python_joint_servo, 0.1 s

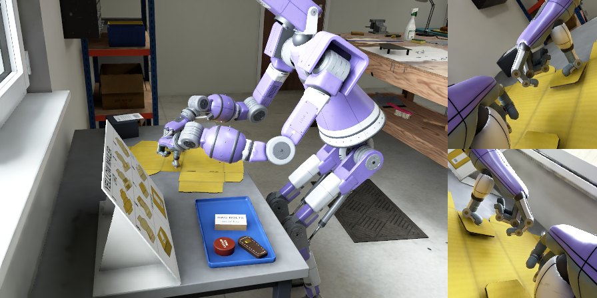R joints 47 18 -19 100 36 -54 -15, 575 -77 15, 26 19 -95, 78 54 32, 29, tips 16 16 107, 16 77 108, 6 44 75, -10 40 66. L joints 61 14 -23 79 61 -60 -46, 598 28 15, 16 -27 -95, -49 81 -32, 29, tips 16 -16 107, 16 -77 107, 6 -43 74, -10 -40 66. Torso joints 360. Base. Camera 703 1444 655, -20 -90 -39, -98 21 2
right.servo_j([0.823, 0.307, -0.331, 1.740, 0.625, -0.947, -0.262])
right.gripper.move(0.029)
right.move_thumb(0.016, 0.016, 0.107)
right.move_index(0.016, 0.077, 0.108)
right.move_middle(0.006, 0.044, 0.075)
right.move_ring(-0.010, 0.040, 0.066)
left.servo_j([1.068, 0.247, -0.400, 1.388, 1.057, -1.050, -0.800])
left.gripper.move(0.029)
left.move_thumb(0.016, -0.016, 0.107)
left.move_index(0.016, -0.077, 0.107)
left.move_middle(0.006, -0.043, 0.074)
left.move_ring(-0.010, -0.040, 0.066)
torso.move(0.360)
base.move(0.000, 0.000, 0.000)

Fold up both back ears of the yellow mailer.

right.servo_j([0.830, 0.329, -0.328, 1.761, 0.650, -0.971, -0.269])
right.move_thumb(0.016, 0.016, 0.106)
right.move_middle(0.005, 0.044, 0.074)
right.move_ring(-0.010, 0.040, 0.065)
left.servo_j([1.078, 0.256, -0.395, 1.391, 1.078, -1.072, -0.809])
left.gripper.move(0.028)
